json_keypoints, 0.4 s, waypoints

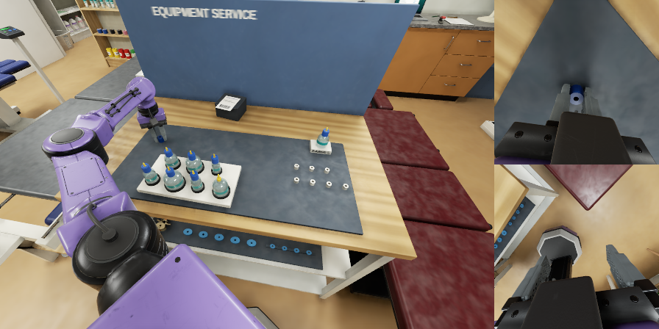R 400 -300 212, 0 0 -100, -8 -100 0, 94. L 360 751 29, 0 0 -100, 86 -50 0, 23. Base. Head 41 48. Camera 110 52 571, 51 44 -74, 65 -76 0
{"right": {"points": [400.6, -299.9, 332.3, 404.8, -243.5, 212.1, 396.2, -357.2, 212.5]}, "left": {"points": [360.2, 750.4, 149.4, 378.6, 739.8, 29.3, 341.2, 761.5, 29.5]}, "base": [0.0, 0.0, 0.000], "head": [0.712, 0.833]}

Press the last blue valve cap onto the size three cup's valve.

{"right": {"points": [400.7, -300.1, 332.3, 404.8, -243.6, 212.1, 396.2, -357.3, 212.4]}, "left": {"points": [359.7, 750.0, 161.2, 368.1, 745.3, 41.1, 350.6, 755.4, 41.2]}, "base": [0.0, -0.1, 0.000]}
